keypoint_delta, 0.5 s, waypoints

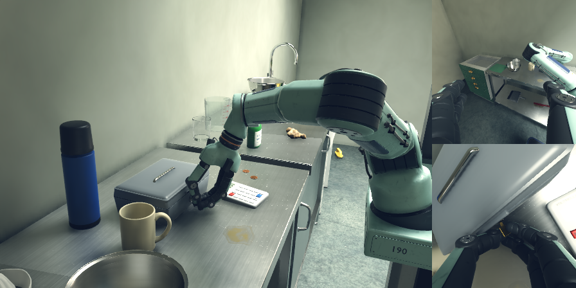R -37 483 930, -43 90 -4, 82 41 40, 0, tips 0 -5 175, 15 12 176, -15 5 175. L 624 83 495, -92 36 -13, -14 -1 99, 152, tips 0 92 177, 15 -91 178, -15 -91 178. Camera 516, 1 33 95, 100 -2 0

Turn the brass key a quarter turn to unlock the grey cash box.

R516514535473465439470473432t500515492i500490496m500489495 L500500500500500500501500500
